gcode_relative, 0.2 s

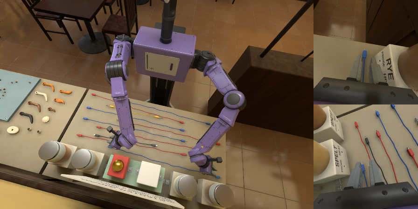R 574 -203 107, -5 -64 -76, -99 14 -6, 21. L 611 439 71, 19 72 -67, 98 -13 15, 21. Base. Camera 745 72 993, -47 -6 -88, -21 98 5

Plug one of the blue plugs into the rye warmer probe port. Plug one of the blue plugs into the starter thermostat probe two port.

T1 G91 G1 X10.3 Y9.8 Z-21.5 A-2.1 B0.0 C2.7 S20.6
T2 G91 G1 X4.6 Y3.4 Z-7.6 A-1.1 B-0.3 C2.0 S21.4
